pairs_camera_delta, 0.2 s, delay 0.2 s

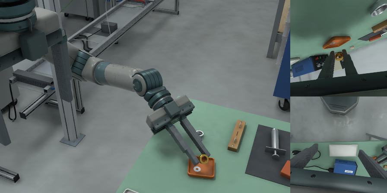R -186 29 579, 1 82 58, 56 -48 67, 128. L 145 159 889, 54 77 -34, 84 -45 30, 24. Camera 691, -1 -82 -58

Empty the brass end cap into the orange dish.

R: position x=+0 y=+0 z=+0 rotation rx=+0.0 ry=+0.0 rz=-0.1 | L: position x=-17 y=-23 z=-15 rotation rx=+26.2 ry=+38.2 rz=-16.9 grip=-5
